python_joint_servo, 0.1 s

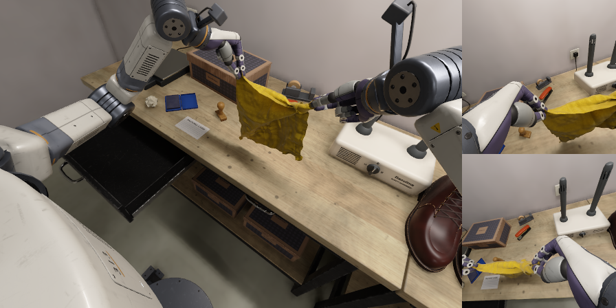R joints 105 50 -84 101 -87 62 -86, 593 -111 1226, -1 76 -65, 90 -27 -33, 0, tips 15 43 123, 23 54 125, 6 54 125, -10 43 56, -22 42 51. L joints 67 28 -32 106 45 -95 55, 618 121 1202, 19 -37 -91, -98 -8 -17, 0, tips 14 -40 125, 24 -48 125, 6 -49 126, -11 -43 56, -22 -42 51. Torso joints 724. Base. Camera 166 -186 1510, 52 37 -77, 61 -79 3
right.servo_j([1.834, 0.878, -1.464, 1.761, -1.518, 1.086, -1.503])
right.gripper.move(0.000)
right.move_thumb(0.015, 0.043, 0.123)
right.move_index(0.023, 0.054, 0.125)
right.move_middle(0.006, 0.054, 0.125)
right.move_ring(-0.010, 0.043, 0.056)
right.move_little(-0.022, 0.042, 0.051)
left.servo_j([1.164, 0.489, -0.555, 1.847, 0.780, -1.660, 0.963])
left.gripper.move(0.000)
left.move_thumb(0.014, -0.040, 0.125)
left.move_index(0.024, -0.048, 0.125)
left.move_middle(0.006, -0.049, 0.126)
left.move_ring(-0.011, -0.043, 0.056)
left.move_little(-0.022, -0.042, 0.051)
torso.move(0.724)
base.move(0.000, 0.000, 0.000)

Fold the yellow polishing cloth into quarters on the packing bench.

right.servo_j([1.830, 0.854, -1.447, 1.758, -1.450, 1.107, -1.365])
right.move_thumb(0.016, 0.052, 0.120)
right.move_index(0.022, 0.050, 0.123)
right.move_middle(0.006, 0.049, 0.122)
left.servo_j([1.151, 0.520, -0.537, 1.863, 0.785, -1.672, 0.965])
left.move_thumb(0.017, -0.055, 0.120)
left.move_index(0.022, -0.041, 0.122)
left.move_middle(0.006, -0.043, 0.123)
left.move_ring(-0.010, -0.043, 0.056)
left.move_little(-0.021, -0.041, 0.052)
